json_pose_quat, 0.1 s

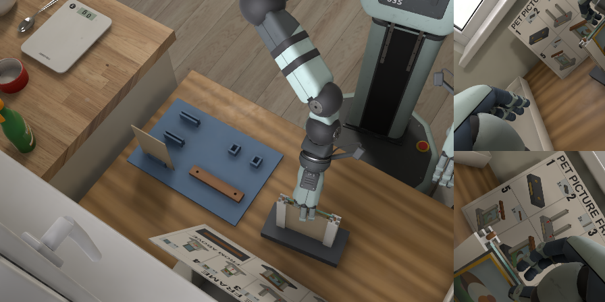R 592 -53 185, 5 -2 -100, 99 10 5, 16, tips 13 32 105, 23 60 105, 7 60 105, -8 37 46. L 435 172 302, 0 0 -100, -100 0 0, 81, tips 13 10 103, 18 -89 104, 3 -89 105, -11 -90 102. Base. Camera 1041 47 1311, -40 -26 -88, -42 91 -8
{"right": {"position": [0.592, -0.053, 0.185], "rotation": [0.025, 0.669, 0.742, 0.010], "gripper": 0.016, "thumb": [0.013, 0.032, 0.105], "index": [0.023, 0.060, 0.105], "middle": [0.007, 0.060, 0.105], "ring": [-0.008, 0.037, 0.046]}, "left": {"position": [0.435, 0.172, 0.302], "rotation": [0.000, 0.707, -0.707, 0.000], "gripper": 0.081, "thumb": [0.013, 0.010, 0.103], "index": [0.018, -0.089, 0.104], "middle": [0.003, -0.089, 0.105], "ring": [-0.011, -0.090, 0.102]}, "base": [0.000, 0.000, 0.000]}

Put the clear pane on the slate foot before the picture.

{"right": {"position": [0.593, -0.052, 0.178], "gripper": 0.014, "thumb": [0.013, 0.033, 0.104]}, "left": {"position": [0.436, 0.172, 0.302]}}
